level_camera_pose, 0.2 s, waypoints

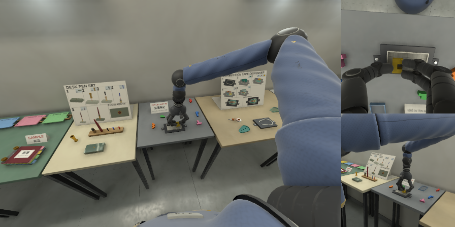R 48 631 564, 0 100 0, -99 0 -17, 18, tips 0 -22 159, 15 18 160, -15 18 160. Camera 1445, 0 68 73, 100 0 0
R512658391500600500401500483018t500500500i500500500m500500500

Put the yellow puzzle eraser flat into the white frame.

R512659391500600500402500482003t500505498i500498498m500497498
